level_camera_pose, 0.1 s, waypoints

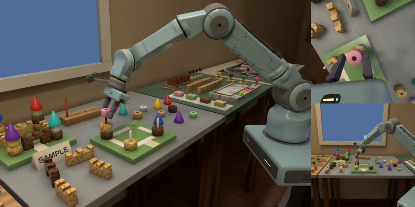R -176 322 845, -41 87 -29, -59 -1 81, 43. Camera 439, 0 33 95, 100 -1 0
R456580461459587471441499581043

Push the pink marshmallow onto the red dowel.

R455580462
